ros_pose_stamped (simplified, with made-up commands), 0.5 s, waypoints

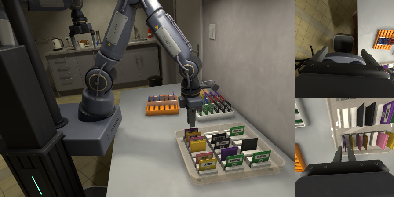R 13 -555 103, 1 0 -100, -98 -21 -1, 18. L 377 -1 381, 0 0 -100, 0 -100 0, 110. Base. Camera -605 -508 500, 89 17 -41, 13 -99 -11
right_pose: {position: {x: 0.0128, y: -0.5555, z: 0.1027}, orientation: {x: -0.778, y: 0.628, z: -0.003, w: 0.001}}
right_gripper: {position: 0.0176}
left_pose: {position: {x: 0.3770, y: -0.0014, z: 0.3812}, orientation: {x: -1.000, y: 0.000, z: 0.001, w: 0.001}}
left_gripper: {position: 0.1100}
base: {forward: 0.0000, left: 0.0000, turn_left: 0.000}

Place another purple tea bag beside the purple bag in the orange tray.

right_pose: {position: {x: 0.0145, y: -0.5554, z: 0.0661}, orientation: {x: -0.781, y: 0.625, z: -0.002, w: 0.001}}
right_gripper: {position: 0.0146}
left_pose: {position: {x: 0.3772, y: -0.0012, z: 0.3811}, orientation: {x: -1.000, y: 0.000, z: 0.001, w: 0.000}}
